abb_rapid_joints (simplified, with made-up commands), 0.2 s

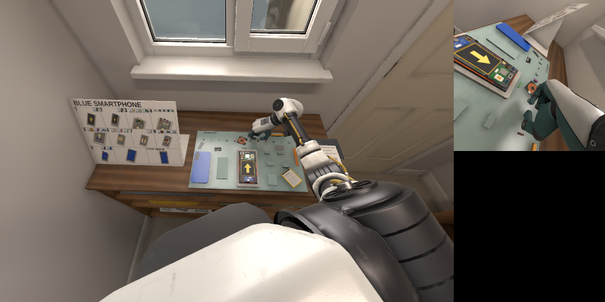R joints 16 35 82 67 -83 -66, 449 -369 41, -1 -1 -100, 47 88 -1, 5, tips 17 32 106, 18 61 108, 6 44 74, -10 40 66, -21 39 60. Torso joints 380. Base. Camera 65 -33 708, 49 -21 -85, -39 -92 0
MoveAbsJ [15.6,34.8,82.0,67.0,-82.9,-66.2], v10, fine, tool0;
g_MoveTo 5.2;
Set_thumb [17.2,32.2,105.8];
Set_index [17.9,61.2,107.6];
Set_middle [6.2,43.6,74.1];
Set_ring [-10.4,40.2,65.8];
Set_little [-21.1,38.7,59.6];
Set_torso [380.0];
Set_base [0.0,0.0,0.0];

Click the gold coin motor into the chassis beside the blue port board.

MoveAbsJ [20.2,32.6,73.9,64.5,-82.8,-71.0], v200, fine, tool0;
g_MoveTo 6.2;
Set_thumb [17.1,31.7,106.0];
Set_index [17.1,62.6,107.9];
Set_middle [6.2,43.9,74.5];
Set_ring [-10.6,40.3,66.0];
Set_little [-20.6,38.6,59.8];
